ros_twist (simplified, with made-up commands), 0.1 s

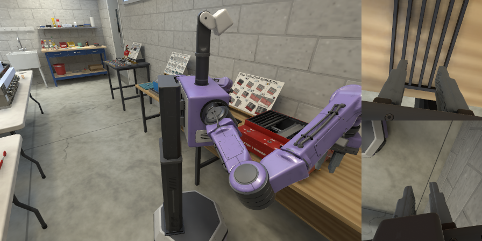R 335 -458 315, 0 0 -100, 82 -58 0, 24. L 326 397 122, 0 0 -100, 44 -90 0, 42. Base. Camera -161 -841 710, 11 88 -46, 99 -13 -1

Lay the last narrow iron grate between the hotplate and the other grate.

right_twist: {linear: {x: 0.000, y: 0.000, z: 0.000}, angular: {x: 0.00, y: 0.00, z: 0.00}}
right_gripper: {position: 0.024}
left_twist: {linear: {x: -0.032, y: -0.013, z: -0.081}, angular: {x: 0.00, y: 0.00, z: 0.00}}
left_gripper: {position: 0.042}
cmd_vel: {linear: {x: 0.000, y: 0.000}, angular: {z: 0.00}}
